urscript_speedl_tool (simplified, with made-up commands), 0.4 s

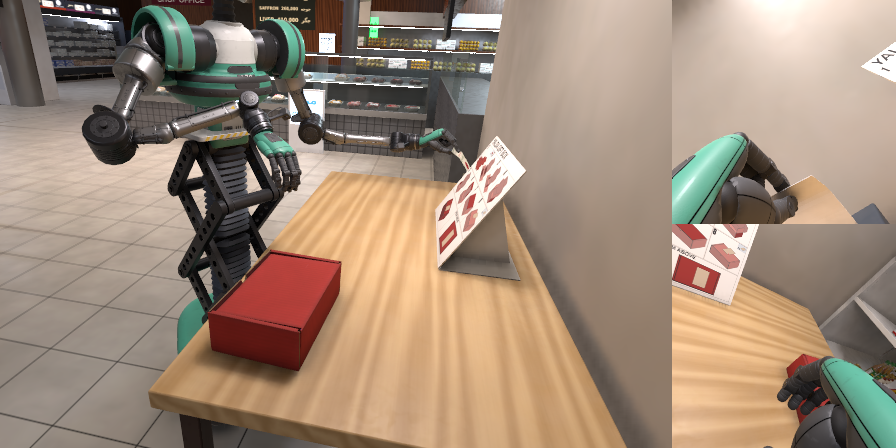R -116 319 1000, 10 99 -10, 69 -14 -71, 47, tips 15 16 124, 21 77 125, 4 77 125, -13 78 121, -27 80 109. L 450 321 1481, 82 50 -27, -48 87 16, 0, tips 15 -42 124, 17 -52 125, 6 -45 63, -10 -43 56, -22 -42 50. Base. Camera 487, 2 39 92, 100 -4 0

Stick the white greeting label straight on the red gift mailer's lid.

right: speedl(in_tool([0.000, 0.000, 0.000, 0.00, 0.00, 0.00]), a=5)
right: rq_move(132)
right: set_thumb([0.000, 0.000, 0.000])
right: set_index([0.000, 0.000, 0.000])
right: set_middle([0.000, 0.000, 0.000])
right: set_ring([0.000, 0.000, 0.000])
right: set_little([0.000, 0.000, 0.000])
left: speedl(in_tool([0.002, -0.017, -0.018, 0.00, 0.00, 0.00]), a=5)
left: rq_move(255)
left: set_thumb([0.000, 0.000, 0.000])
left: set_index([0.000, 0.000, 0.000])
left: set_middle([0.000, 0.000, 0.000])
left: set_ring([0.000, 0.000, 0.000])
left: set_little([0.000, 0.000, 0.000])
set_base([0.000, 0.000, 0.000])
